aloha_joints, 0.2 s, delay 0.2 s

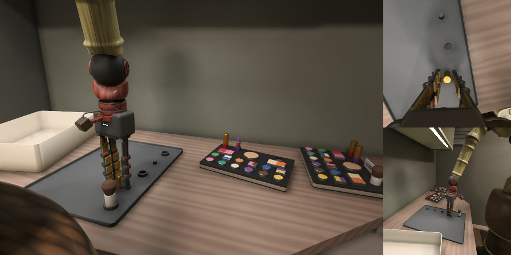R joints -20 29 35 97 -1 19 29, 505 177 37, 0 0 -100, -14 -99 0, 32. Torso joints 365. Base. Camera 80 -189 350, 89 34 -31, 37 -93 2
[-0.358, 0.498, 0.615, 1.694, -0.011, 0.329, 0.513, 0.24, 0.365, 0.000, 0.000, 0.000]

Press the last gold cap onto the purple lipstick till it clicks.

[-0.358, 0.526, 0.567, 1.724, -0.012, 0.319, 0.513, 0.00, 0.365, 0.000, 0.000, 0.000]
